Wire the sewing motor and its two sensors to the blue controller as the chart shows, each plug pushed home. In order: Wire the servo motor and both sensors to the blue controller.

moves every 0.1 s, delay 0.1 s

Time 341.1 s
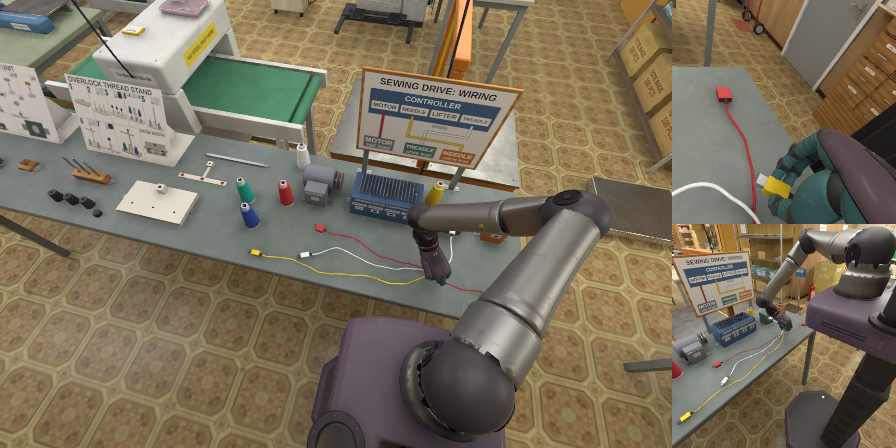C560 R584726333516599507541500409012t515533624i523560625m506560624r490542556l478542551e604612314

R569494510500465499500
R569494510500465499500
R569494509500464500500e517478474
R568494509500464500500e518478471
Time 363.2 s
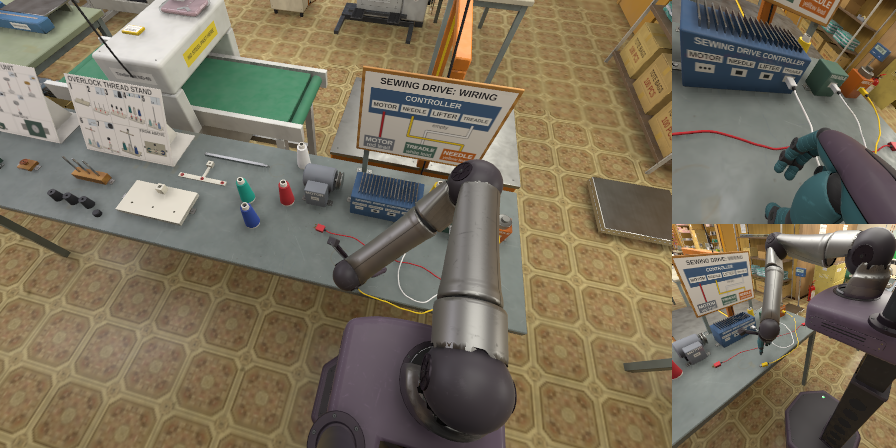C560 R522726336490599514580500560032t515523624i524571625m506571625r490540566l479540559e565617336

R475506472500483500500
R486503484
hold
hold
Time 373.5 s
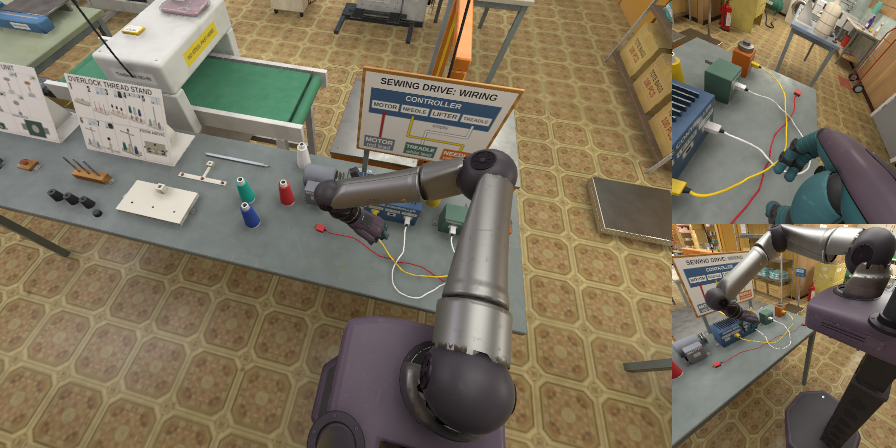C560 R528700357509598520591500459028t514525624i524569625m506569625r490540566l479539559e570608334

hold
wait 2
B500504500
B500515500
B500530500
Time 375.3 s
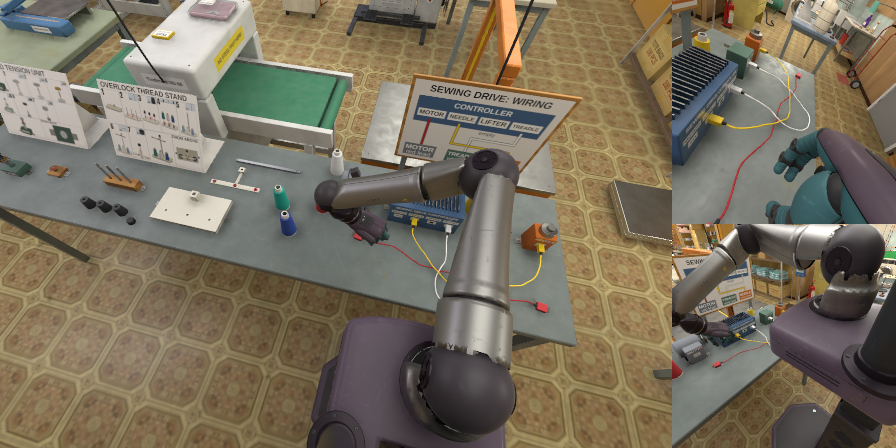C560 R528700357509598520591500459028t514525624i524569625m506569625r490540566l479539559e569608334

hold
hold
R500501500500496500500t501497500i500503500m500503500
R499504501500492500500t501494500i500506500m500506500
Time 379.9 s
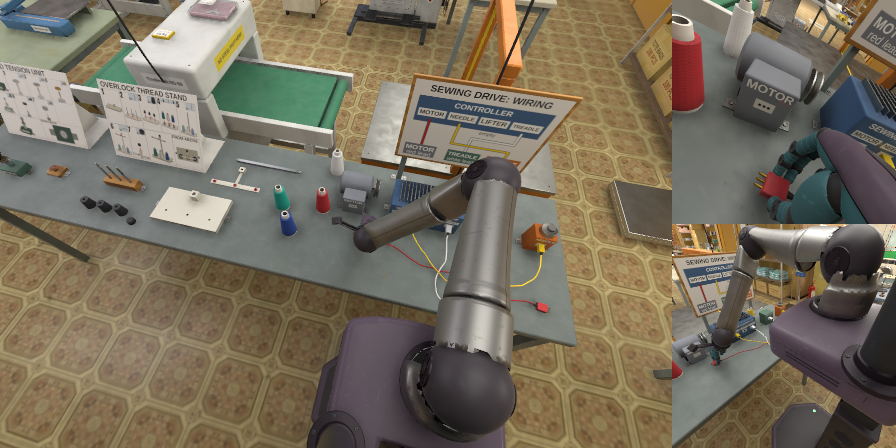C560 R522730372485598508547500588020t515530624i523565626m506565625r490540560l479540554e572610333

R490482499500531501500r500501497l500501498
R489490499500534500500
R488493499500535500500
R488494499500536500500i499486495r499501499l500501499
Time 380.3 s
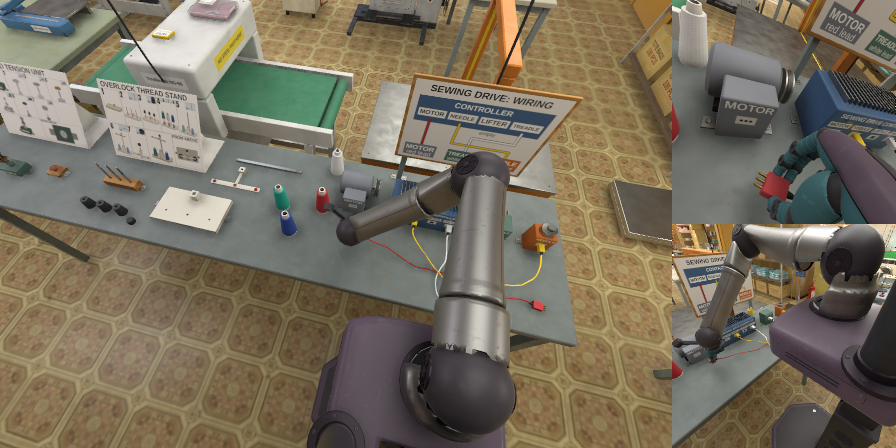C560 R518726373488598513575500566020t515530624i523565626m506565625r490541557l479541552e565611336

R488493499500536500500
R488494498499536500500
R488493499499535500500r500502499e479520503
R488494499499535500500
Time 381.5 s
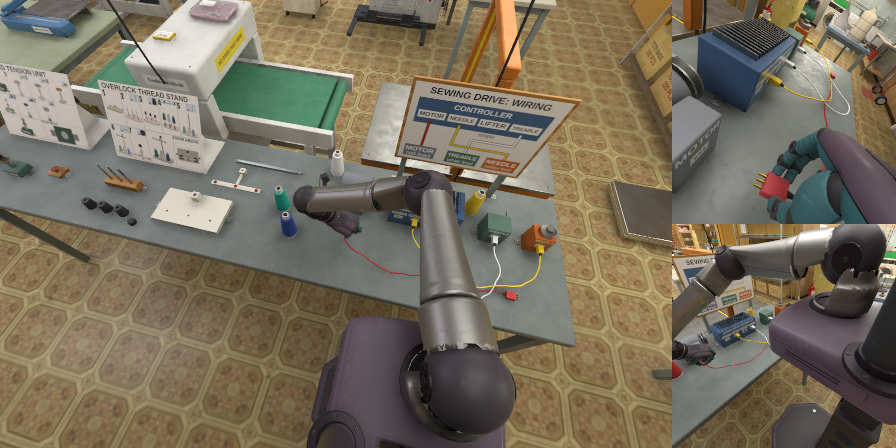C560 R510723373504598517597500476020t515530624i524564625m506565625r490543556l478542551e548626338

hold
R503500507
R505501516500501500500
R507503525500502500500
R508506530
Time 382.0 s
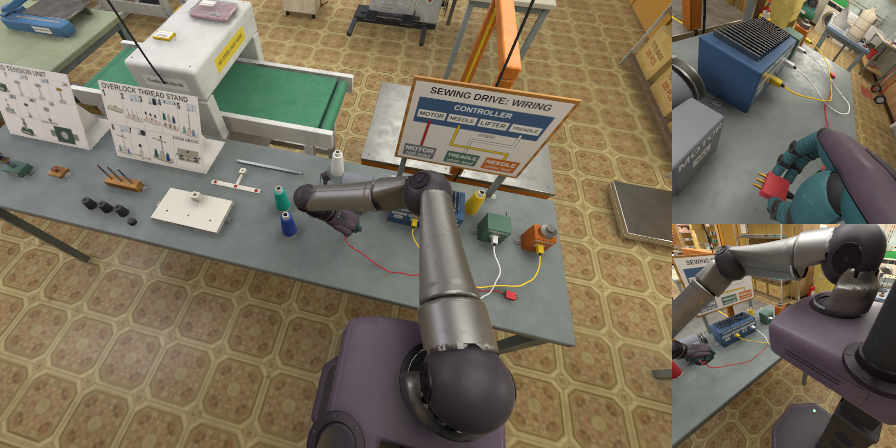C560 R510723375504598517597500475020t515530624i524564625m506565625r490543556l478542551e548627338

R508508531500503500500
R508509528e487516499
R507508522501503499500
R505505515
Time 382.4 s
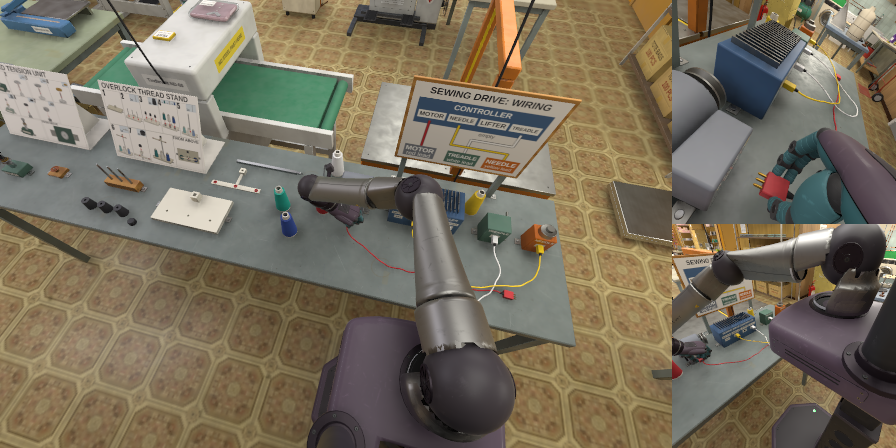C560 R513726385505599516596500472020t515530624i524564625m506565625r490543556l478542551e544630337

R503502508501501500500
Rt504525491l500500499
hold
hold
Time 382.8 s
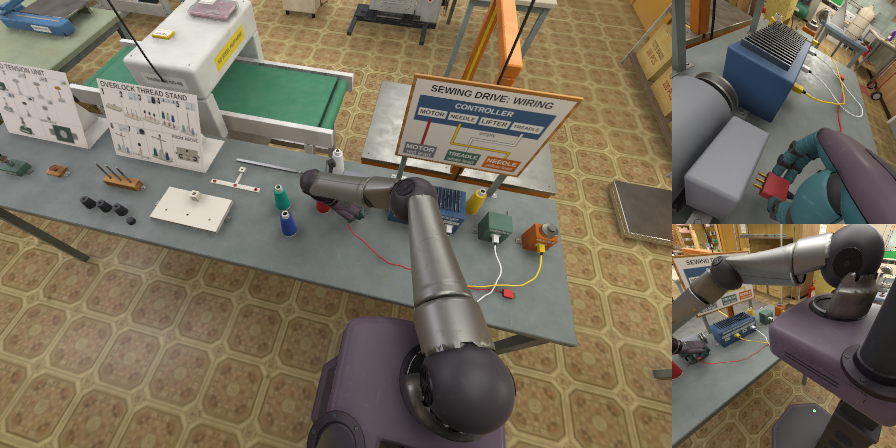C560 R514726389505598517596500471020t515530624i524564625m506565625r490543556l478542551e542631337

R501499502
R501499504501500499500
R502499506
R502499506
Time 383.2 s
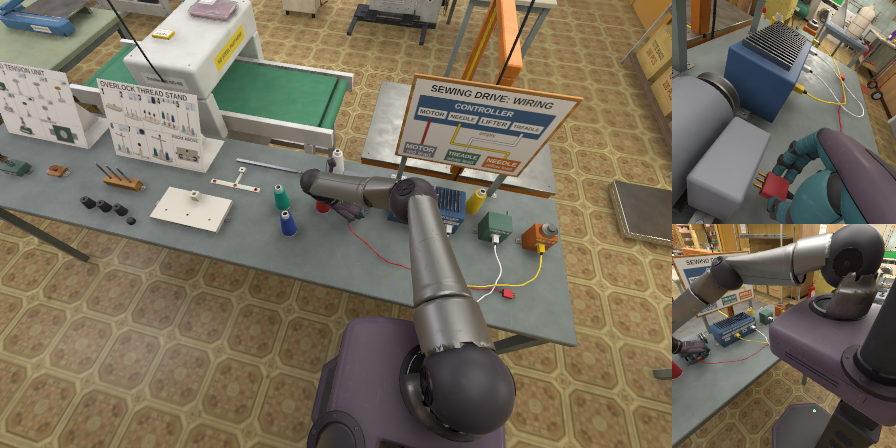C560 R514726390505598517596500471020t515530624i524564625m506565625r490543556l478542551e541631337

R502499506
R502499506
R503498507
R503498508
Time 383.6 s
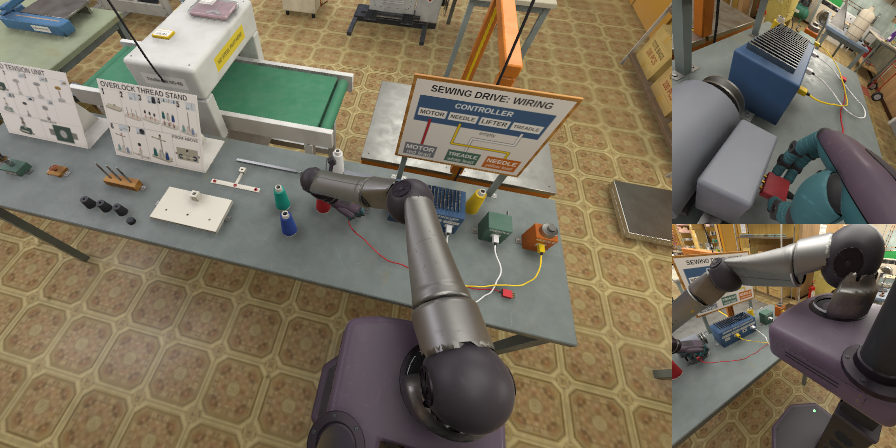C560 R514726392506598517596499471020t514530624i524564625m506565625r490543556l478542551e540632337

R503498509
R503499509
R503498510t507525491
R502498510
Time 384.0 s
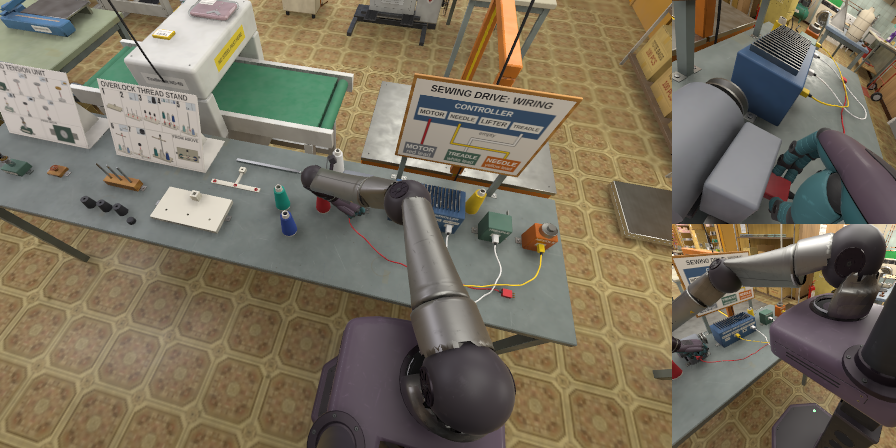C560 R515726394506598516596499471020t513530624i524564625m506566625r490543556l478542551e539633337

R502498510
R502499507
R502498504t504524491
R501498501
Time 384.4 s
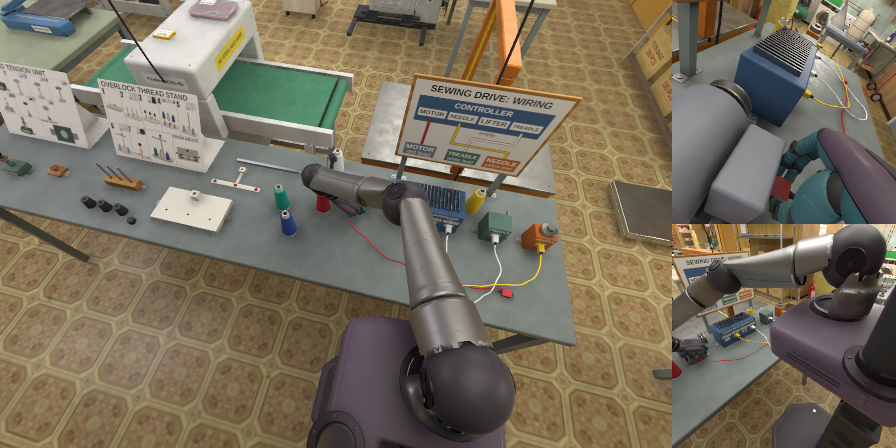C560 R515726395506598516596499471020t513530624i524565625m506566625r490543556l478542551e537633337

R501498499
R501499498
R501499498
hold
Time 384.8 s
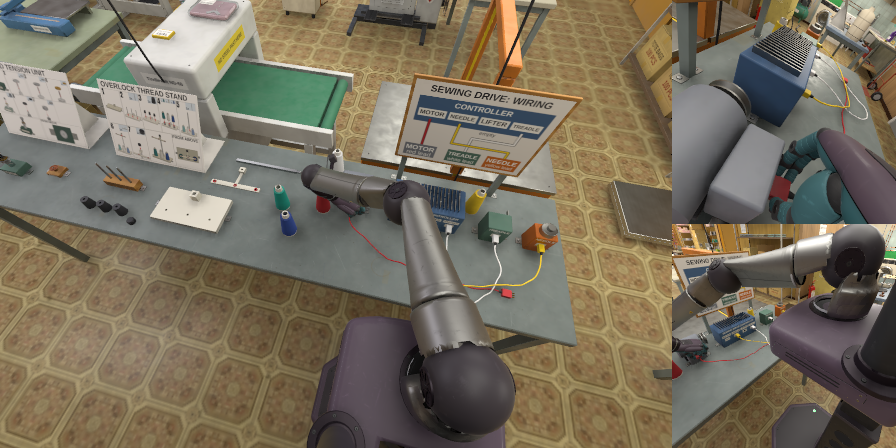C560 R515726394506598517596499471020t513530624i524565625m506566625r490543556l478542551e539633337

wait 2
R501498499500500500500t502513496i499493498m500494498
Rt499500500i499500500m500499500
Rt500498500i500502500m500502500
R501499499t500497500i500504500m500504500
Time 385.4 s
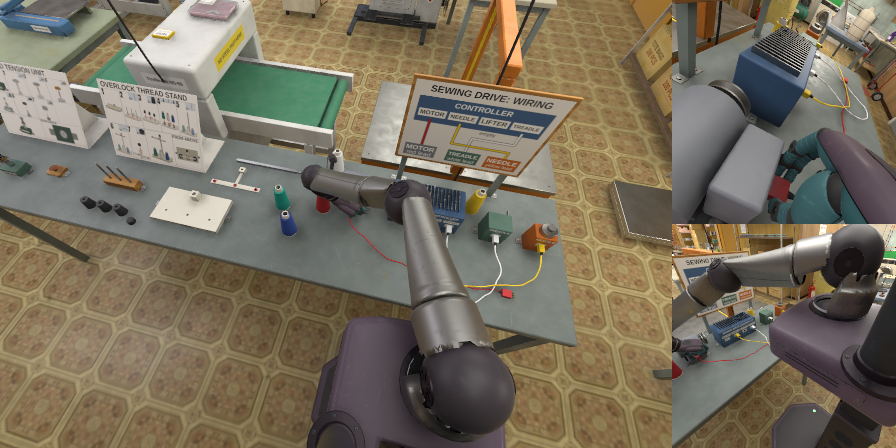C560 R515726394506598517596499471024t513528624i524566626m506567625r490543556l478542551e539633337

Rt500497500i500504500m500504500
Ri500503500m500502500
Rt501498500i500502500r500499502l500499501
Rr500498506l501498505
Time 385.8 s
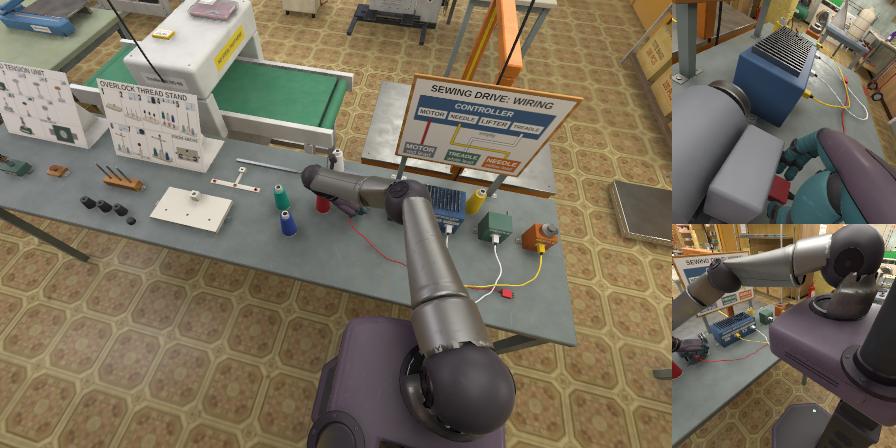C560 R515726394506598517596499471030t513525624i524570625m506570625r490543556l478541551e539633337

R500495497t501498500i500501500m500501500r500499504l501499504
R500488495500500501500t501498500r500498506l501499506
R505479489500502501500t501497500i500502500m500503500r500499505
R515472480500506501500r500498503l500499504
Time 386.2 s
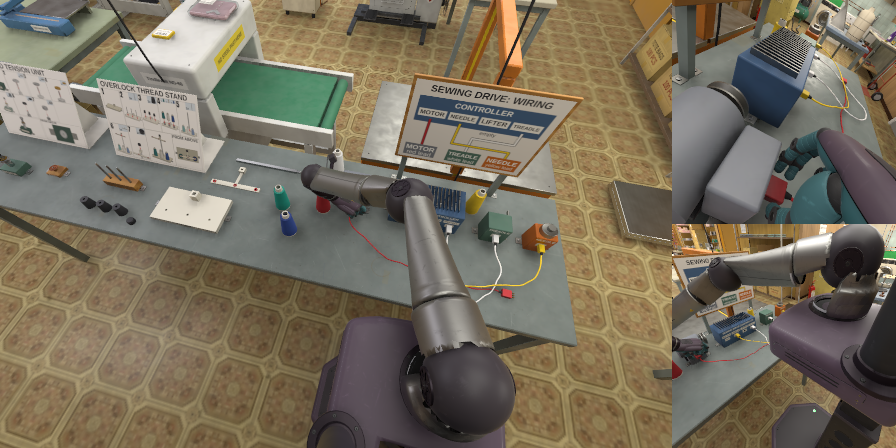C560 R515724393506598517596499471033t514523624i524571626m506571625r490541563l479539557e540632337

R531474469500512501500i500502500r500500502l500500502
R549484460500518500500t500499500
R563496455500523500500t500498500i500502500m500501500
R570503453500525500500
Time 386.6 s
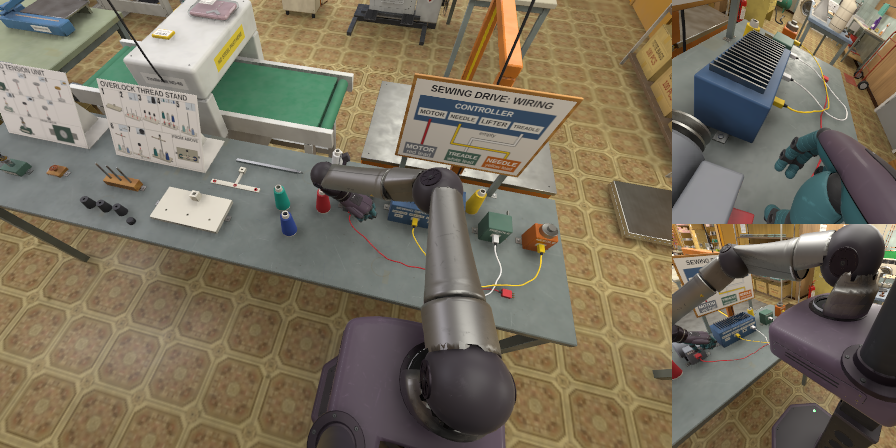C560 R528717382508598517589500455038t515521624i524573626m506573625r490540566l478539560e558623337

R572505452499526500500m500501500e569499482
R572506452499526500500e567501478
R572506452499526500500e566501473
R573506454499526500500e563500469
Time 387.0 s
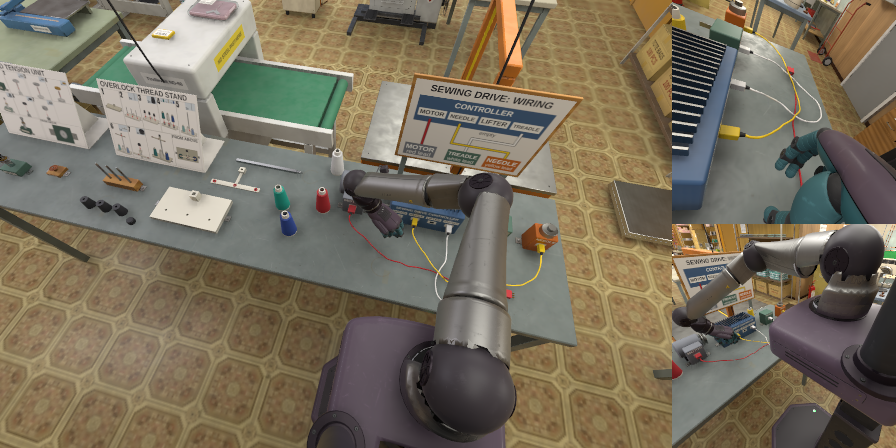C560 R548719369512598514575500434040t515519624i524574626m506574625r490540566l478539560e575622332

R573506455499527500500e563499463
R574506457500527500500
R575506458500527500500
R576505460500527500500
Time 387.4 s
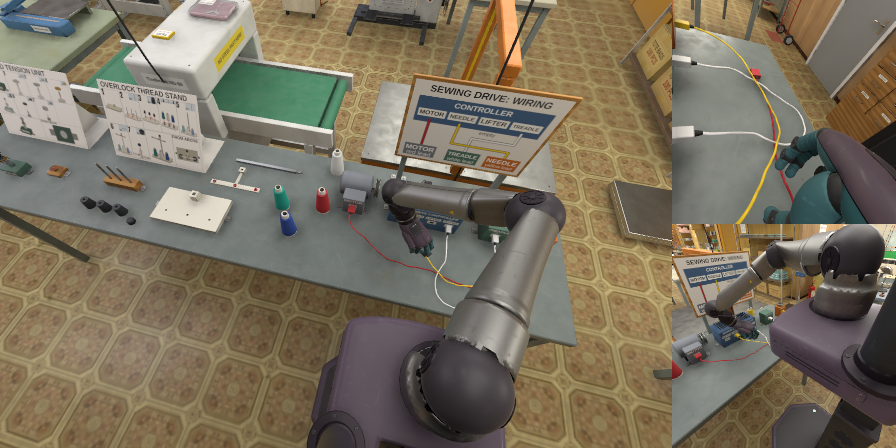C560 R575721353515598509549500413040t515519624i524574626m506574625r490540566l478539560e600622318

R576505462499527500500
R576506463499527500500e542500452
R577506464500526500500
R578506466500527500500
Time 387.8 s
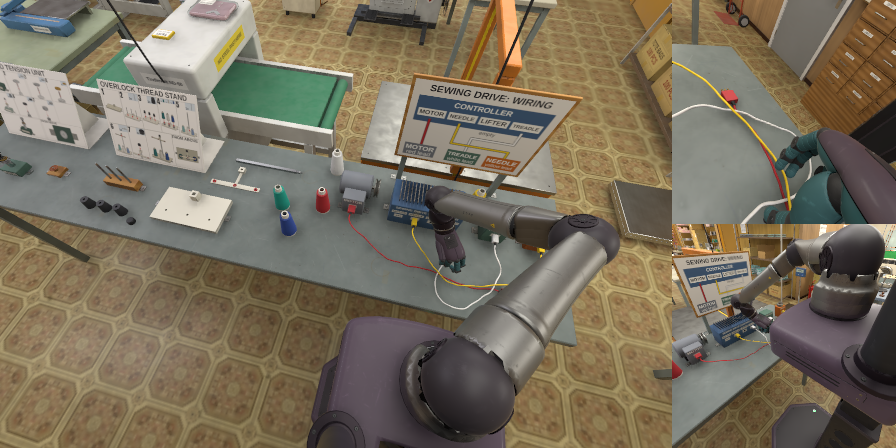C560 R596723342517598504524500403040t515519624i524574626m506574625r490540566l478539560e611621307

R579506467500527500500
R579506468500527500500
R575506469500526500500
R570505471500524500500e513511471
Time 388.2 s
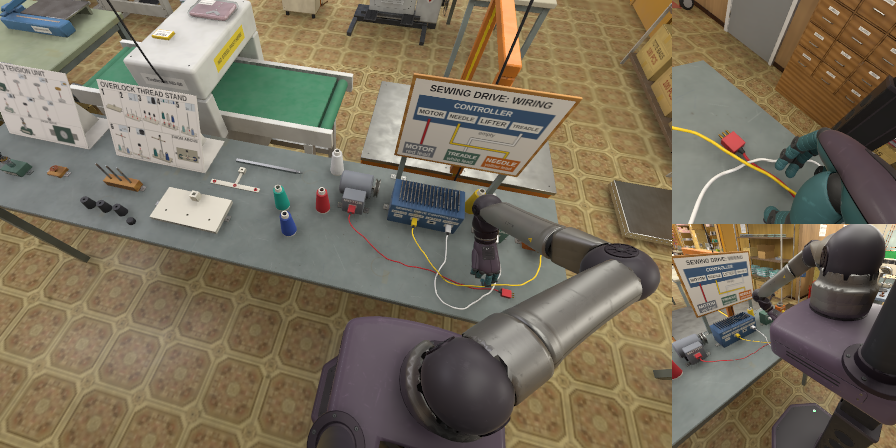C560 R622725331517599499494500400040t515519624i524574626m506574625r490540566l479539560e620622292

R558504475500520500500e509512478
R543502481500515500500e506512485
R527501488500509499500e503508491
R514500494e501505496
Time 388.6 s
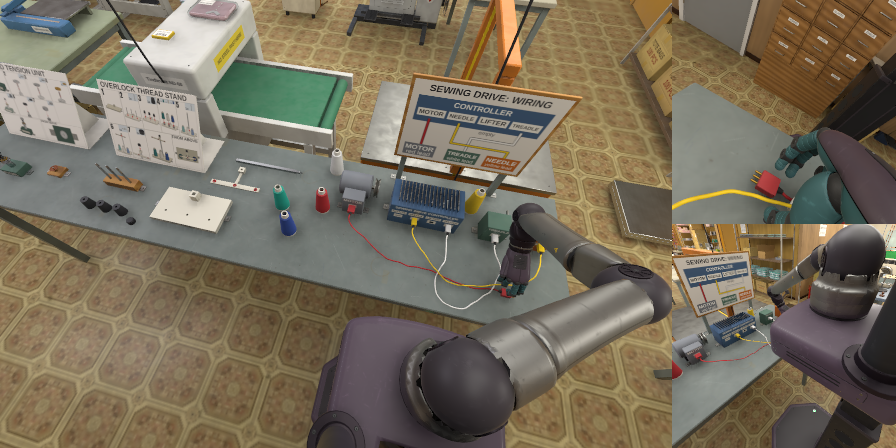C560 R640726324516599495472500404040t515519624i524574626m506574625r490540566l479539560e624625284

Re500502499
hold
R499499499500500500500
hold
R499499499i500499500
R500501496t501506499i499496499m500497499
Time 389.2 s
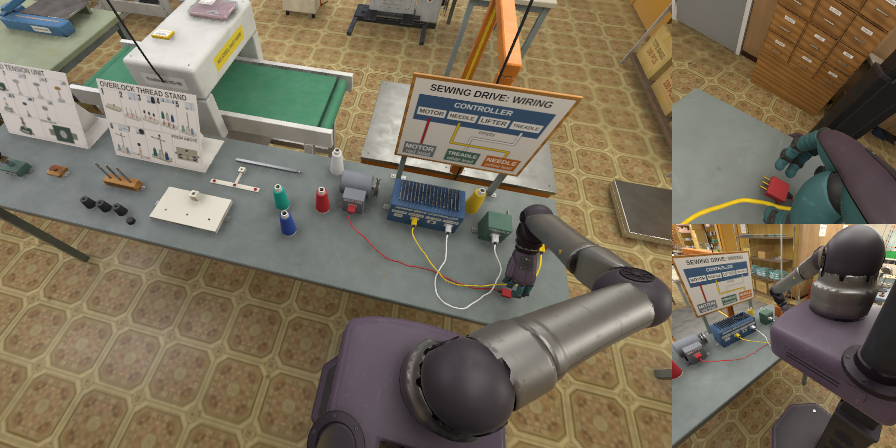C560 R643726323516598495470500405040t515519624i524574626m506574625r490540566l479539560e624626283

R501503491t500502500i500497500m500498500
R503506485t501507499i500496499m500496499r500500499l500500499
R504508481500499500500t500498501i500501501m500501501r500500501l501500500
R503512483t500505500i499497500m500497500r500500499l501500499
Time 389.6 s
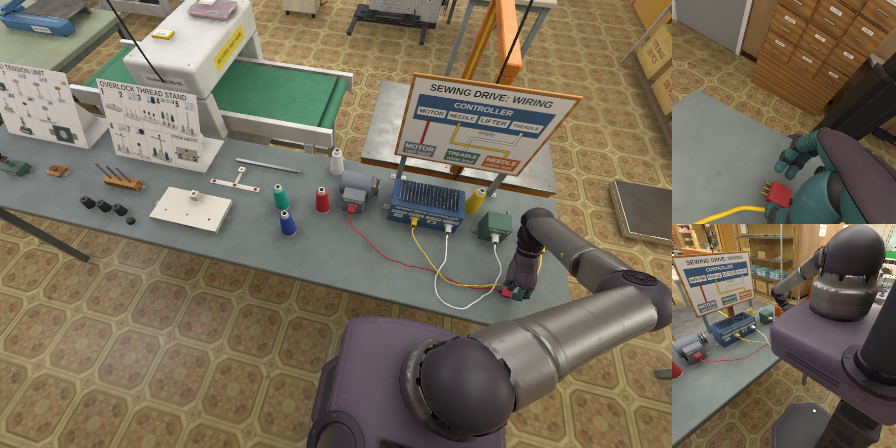C560 R643727320516599495470500405031t515524623i524570625m506571625r490540565l478539559e625626281

R500515488t500497501i500501501m500501501r500500501l500500501
R495516496i500501500
R491514502
R488511506
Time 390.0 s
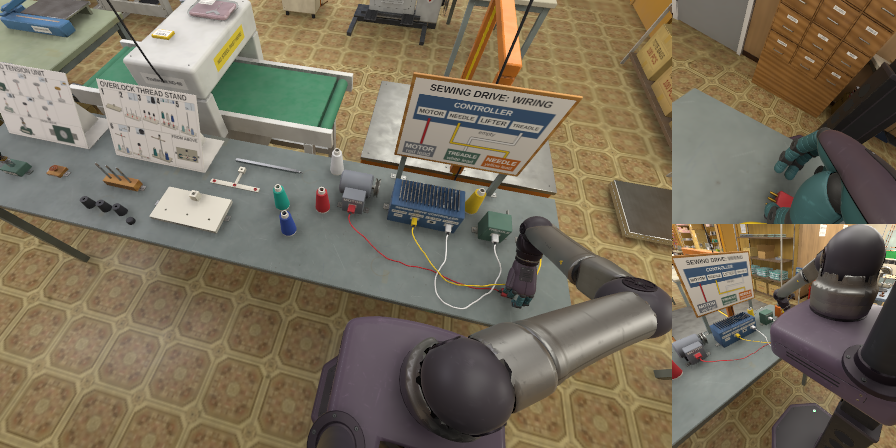C560 R643733317516599495471500404034t515522624i523572626m506572626r490540566l478539560e625629280

R486509506
R487506506
R488505505t500505500i500494500m500494500
R492503503
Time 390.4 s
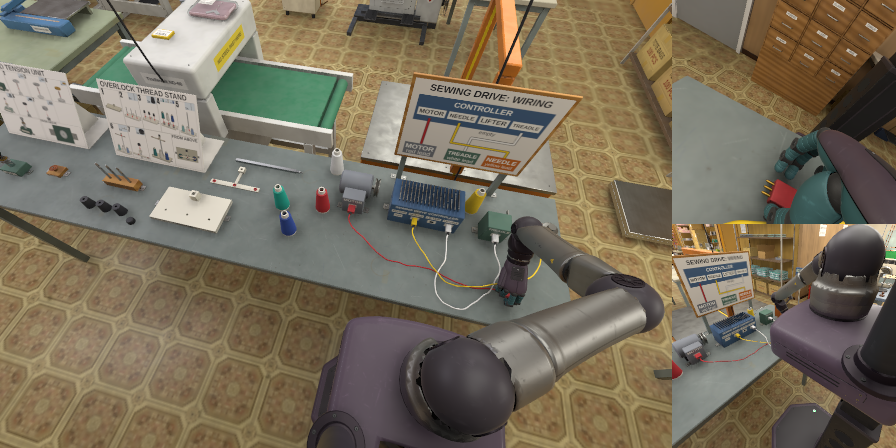C560 R639736319516598495471500404033t516523624i523570626m506571626r490540566l478539560e624631282

Rt499505500i500494500m500494500
Rt499505500i500494500m500494500
Rt499500500i500494500m500494500
Rt500505499i500496499m500497499
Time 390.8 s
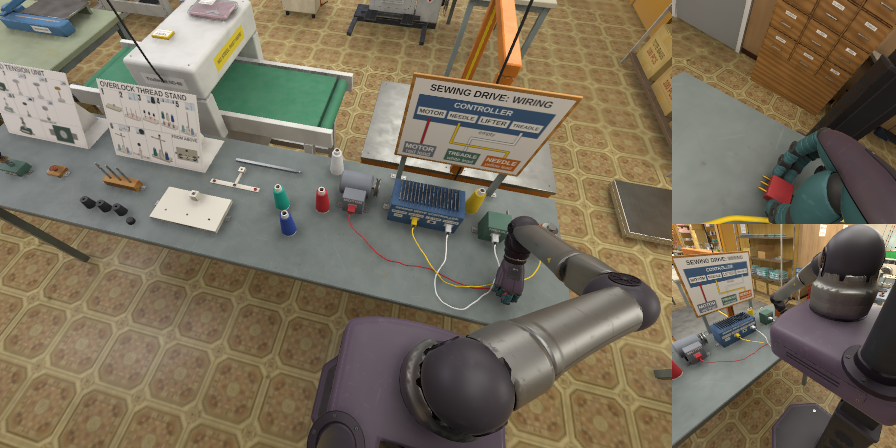C560 R638736319516598495471500404023t515526625i524564626m506565626r490540566l478539560e624631282

R499500500t501517495i499491497m500492496r500500498l501500498
Rt503528491i498487495m499488494r500500497l501500497
R498499499t503530489i498486495m499486494r500500497
R496494494500501500500r500500497l501500497
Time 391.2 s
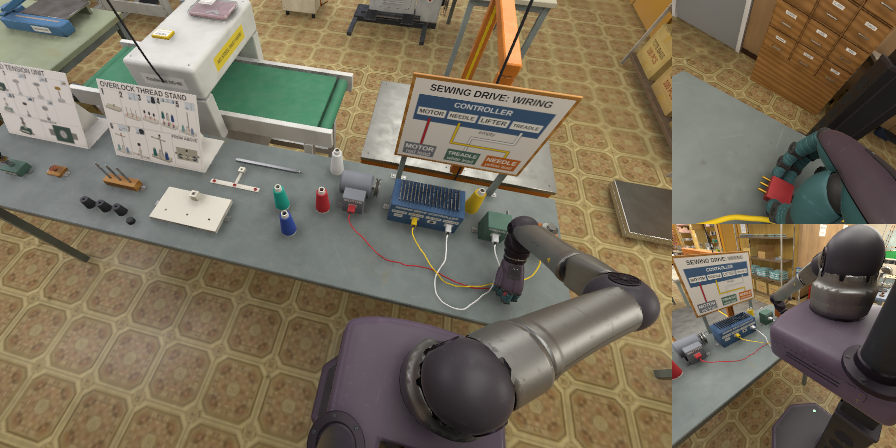C560 R638736319516599495471500404020t515527624i524562625m506563625r490540564l479539557e623631282

R492489488500503500500t503529490r500500497
R484483477500504500500r500500497l500500498
R475481466500504500500r500500497l500500498
R467484455
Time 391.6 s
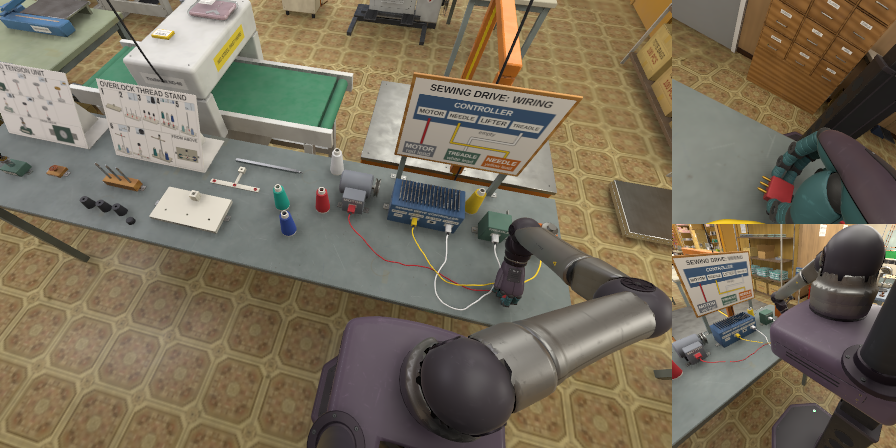C560 R634732313516599494468500405020t515528624i524562625m506563625r490540560l479539555e626626276

R462489449500501500500r500501497l500501498
R456493448500497500500
R450494451500493500500e506487470
R441493464500485500500r499501499l500501499
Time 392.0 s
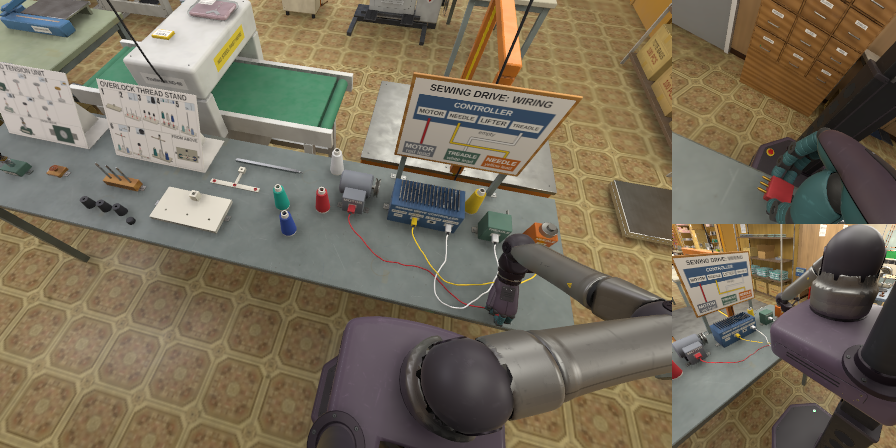C560 R621729298517598495470500405020t515528624i524562625m506563625r490541557l479540553e629620265

R433493479500478501500
R430494497500470500500
R431494510500466500500r500501499l500501499e488506550
R432495518500464500500
